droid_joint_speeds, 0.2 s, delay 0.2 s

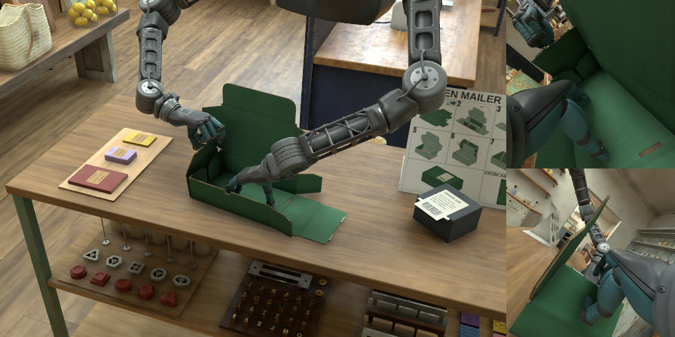R joints 45 47 -74 83 -39 51 78, 470 -95 971, -1 54 -84, -5 84 54, 31, tips 16 15 107, 16 78 108, 6 44 75, -10 40 66. L joints 50 29 -85 74 97 -42 -61, 481 38 855, -2 -4 -100, -1 100 -4, 96, tips 16 12 123, 21 -101 126, 4 -98 124, -13 -102 122. Torso joints 510. Base. Camera 1488 665 1776, -70 -44 -57, -53 85 1

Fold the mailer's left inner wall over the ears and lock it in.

[0.04, -0.17, -0.13, -0.13, -0.15, -0.11, 0.09, 0.68, 0.000, 0.000, 0.000, 0.000, 0.000, 0.000, 0.000, 0.000, 0.000, 0.000, 0.000, 0.000, 0.00, 0.00, 0.00, 0.00, 0.00, 0.00, 0.00, 0.04, 0.000, 0.000, 0.000, 0.000, 0.000, 0.000, 0.000, 0.000, 0.000, 0.000, 0.000, 0.000, 0.000, 0.000, 0.000, 0.00]
